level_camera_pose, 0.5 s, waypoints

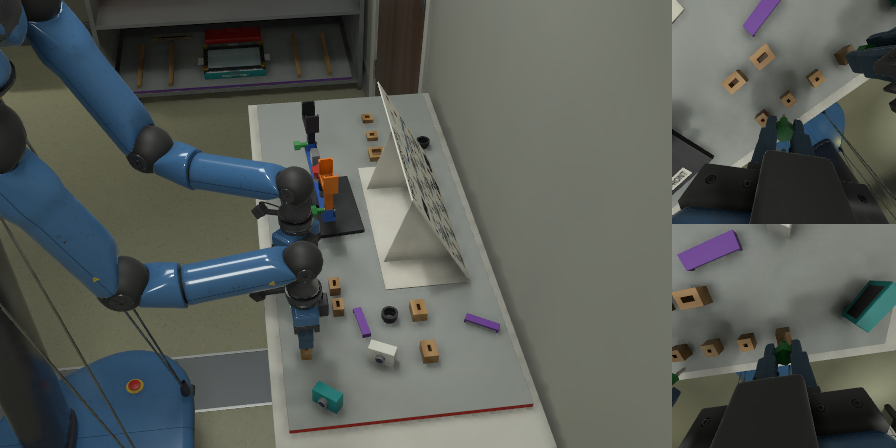R -56 1274 991, 0 100 1, 14 1 -99, 20. L -75 1237 1131, 0 99 -11, -65 -8 -75, 20. Base. Camera 1348, 0 70 72, 100 0 0
R486818498500600501514501401020 L481809533500599489435492425020 B500500500

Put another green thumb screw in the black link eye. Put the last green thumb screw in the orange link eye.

R484807505510598484546481413009 L477805547508591459494459409010
